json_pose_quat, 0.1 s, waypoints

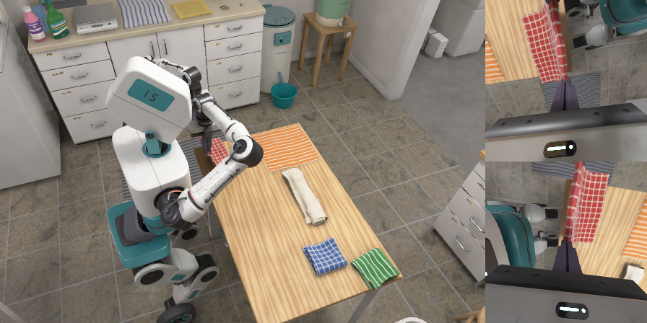R 278 66 956, -2 0 -100, 99 -12 -2, 2. L 299 239 956, -1 0 -100, -99 12 1, 2. Base. Camera -67 -938 2077, 30 59 -75, 89 -45 1
{"right": {"position": [0.278, 0.066, 0.956], "rotation": [0.005, -0.748, -0.663, 0.007], "gripper": 0.002}, "left": {"position": [0.299, 0.239, 0.956], "rotation": [0.005, 0.663, -0.748, -0.005], "gripper": 0.002}, "base": [0.000, 0.000, 0.000]}

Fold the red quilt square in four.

{"right": {"position": [0.300, 0.066, 0.916], "rotation": [0.044, -0.747, -0.662, 0.042], "gripper": 0.001}, "left": {"position": [0.321, 0.239, 0.916], "rotation": [0.041, 0.662, -0.747, -0.045]}}
